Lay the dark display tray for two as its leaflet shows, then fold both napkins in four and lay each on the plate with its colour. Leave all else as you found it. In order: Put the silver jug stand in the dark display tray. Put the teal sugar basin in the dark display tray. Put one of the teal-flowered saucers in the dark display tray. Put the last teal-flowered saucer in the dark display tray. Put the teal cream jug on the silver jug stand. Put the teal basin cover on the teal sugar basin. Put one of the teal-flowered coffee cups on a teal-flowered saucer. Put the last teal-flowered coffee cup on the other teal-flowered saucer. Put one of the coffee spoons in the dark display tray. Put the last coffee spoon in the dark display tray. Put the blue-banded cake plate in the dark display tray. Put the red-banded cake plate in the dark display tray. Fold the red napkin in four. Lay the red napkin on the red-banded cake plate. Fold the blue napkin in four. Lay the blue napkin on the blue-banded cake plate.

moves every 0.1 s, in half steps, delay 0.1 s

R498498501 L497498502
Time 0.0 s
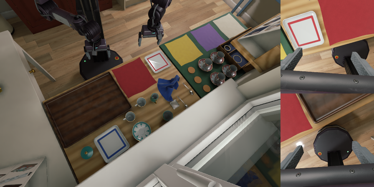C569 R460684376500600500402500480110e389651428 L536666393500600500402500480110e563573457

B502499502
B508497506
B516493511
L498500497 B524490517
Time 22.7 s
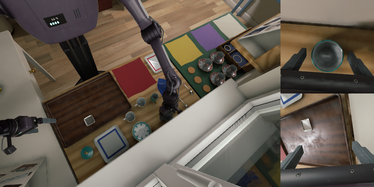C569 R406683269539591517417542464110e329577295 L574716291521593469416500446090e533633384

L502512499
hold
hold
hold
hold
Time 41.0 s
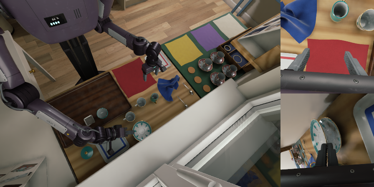C569 R517706264580559511442581493002e402635292 L542690349511598482417500445077e463649411

R468480494499508498500
R463478492500510500500
R460476492500510500500
R456478494501510497500
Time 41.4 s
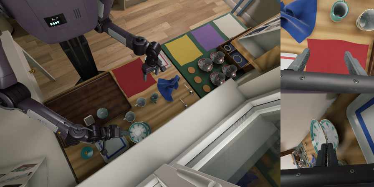C569 R510702262581559506441581496002e392637293 L542690349511598482417500445077e463649411

R454482493501512497500
R446488493500512500500
R440492494500512500500
R433496494499514498500
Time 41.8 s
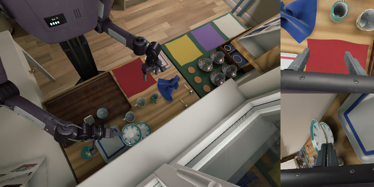C569 R499699261581559499441581501002e380638296 L542690349511598482417500445077e463649411

R427496496499514498500e433490517
R424496495500514500500e432486516
R426498494500516500500e437486520
R427500496500516500500
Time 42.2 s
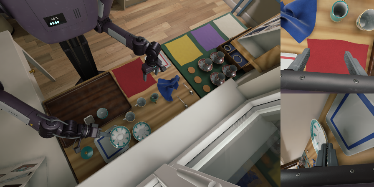C569 R483698259580559490442581508002e365637300 L542690349511598482417500445077e463649411

R426496494499514498500
R424498495499514498500
R425498497500514500500
R425498497500514500500
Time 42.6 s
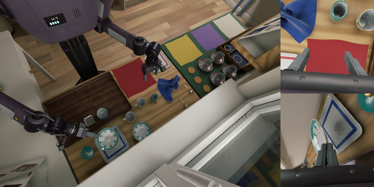C569 R466698258579559481443581514002e351632305 L542690349511598482417500445077e464649411

R426498494500516500500
R427500496500516500500
R428500502499514498500e455460514
R430500508499514498500
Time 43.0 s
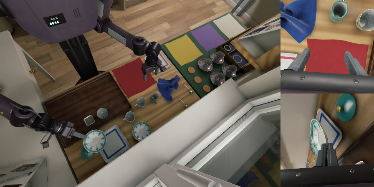C569 R450698256576559472445581521002e340625310 L542690349511598482417500445077e464649411

R433502513500516500500
R440504521500516500500
R446506526500514500500
R449506531500514500500
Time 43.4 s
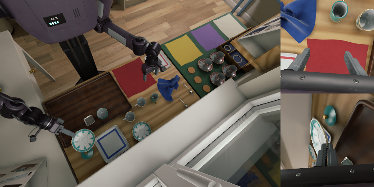C569 R435699259572559463448581527002e331616314 L542690349512598482417500445077e464649411

R449508536501514502500
R450508540501514502500
R451510542498516501500
R455510542498514501500
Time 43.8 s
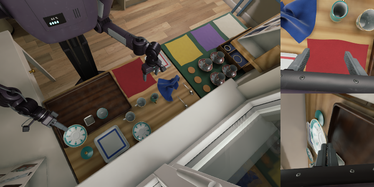C569 R424701267567560456450580533002e325610319 L542690349512598482417500445077e464649411

R459510540500512500500e488486519
R468512529500510500500
R479518520500508500500
R488524512
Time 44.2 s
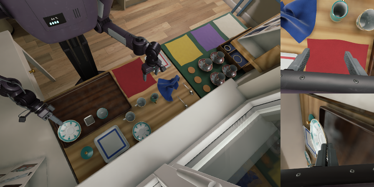C569 R416704274563560451453580537002e323607324 L542690349512598482417500445077e464649411

R494526509
R498522504
R499516503
R500508504
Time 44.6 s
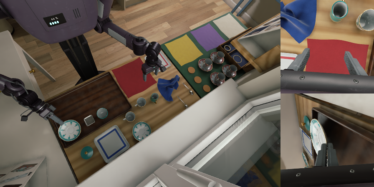C569 R415710275562560450454580538002e324611327 L542690349512598482417500445077e464649411

hold
hold
R500504500499500503500
R500512500
R500514500501500502500
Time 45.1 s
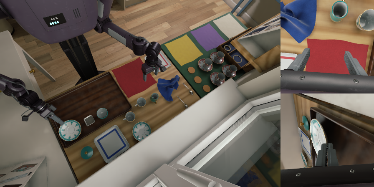C569 R415711275562561450453579538002e324612328 L542690349512598482417500445077e464649411

R501512502502498503500
R501510502503498505500
R499508503503500505500
R499506503503500505500
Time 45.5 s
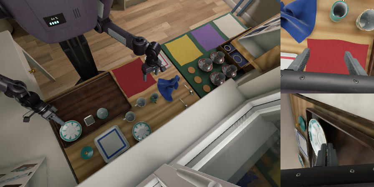C569 R415714275561563451451578539002e325614328 L542690349512598482417500445077e464649411

R501506502504500507500
R501506502504500507500
R501506502506500506500
R501504502506500506500
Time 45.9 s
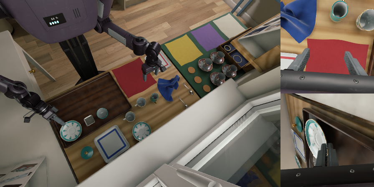C569 R415715275558566453448575541002e326614327 L542690349512598482417500445077e464649411

R501504502503500505500
hold
hold
hold
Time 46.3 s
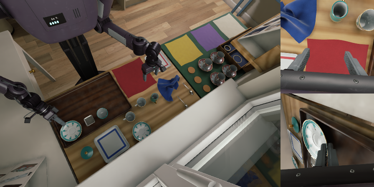C569 R414716275556569455446572542003e326614326 L542690349512598482417500445077e464649411

R501500502503500501511
hold
hold
hold
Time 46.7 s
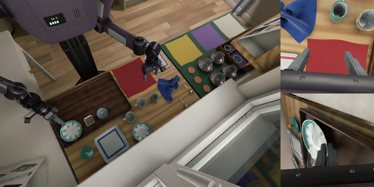C569 R414716275556569455446572543011e326614326 L542690349512598482417500445077e464649411

hold
R499498503
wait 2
R494490509
R488482512
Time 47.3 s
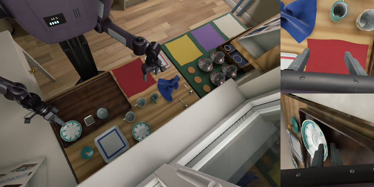C569 R415716275556570455445572543014e326614326 L542690349512598482417500445077e464649411

R488472512
R492462510498498501500
R502446508499492503500e486442457
R517434501502486503500e492432437
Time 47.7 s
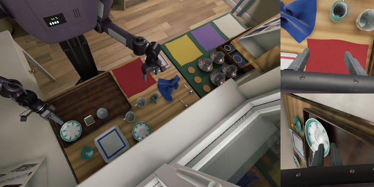C569 R412711277556570456445572543014e323608324 L542690349512598482417500445077e464649411

R539440495503482505500
R560456491502480503500
R583476486501478502500
R597494485501478502500
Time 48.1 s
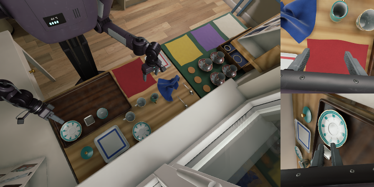C569 R420699276559572464438569536014e323598313 L542690349512598482417500445077e464649411

R604498483501476502500
R606498482502476503500
R608500481500476504500
R606500482500476504500
